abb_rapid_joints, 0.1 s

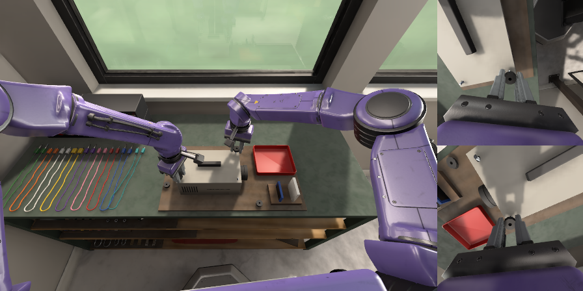R joints 105 23 54 81 89 75 -131, 564 -124 145, 0 0 -100, 37 93 0, 23. L joints 129 9 30 105 -35 -47 127, 464 101 145, 0 0 -100, -87 49 0, 23. Torso joints 817. Base. Head -6 52. Camera 126 -8 727, 62 -6 -78, -10 -100 0
T_ROB_R: MoveAbsJ [105.4,22.9,54.4,81.1,89.2,75.5,-130.5], vmax, fine, tool0;
T_ROB_R: g_MoveTo 23.4;
T_ROB_L: MoveAbsJ [129.2,8.9,30.4,105.4,-34.8,-46.8,126.5], vmax, fine, tool0;
T_ROB_L: g_MoveTo 23.4;
Set_torso [817.2];
Set_base [0.0,0.0,0.0];
Set_head [-5.7,51.5];

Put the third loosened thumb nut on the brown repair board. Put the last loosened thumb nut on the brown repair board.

T_ROB_R: MoveAbsJ [109.9,29.3,53.0,92.2,87.2,74.7,-130.2], vmax, fine, tool0;
T_ROB_R: g_MoveTo 17.3;
T_ROB_L: MoveAbsJ [130.9,12.3,31.3,107.7,-36.3,-49.1,121.0], vmax, fine, tool0;
T_ROB_L: g_MoveTo 17.3;
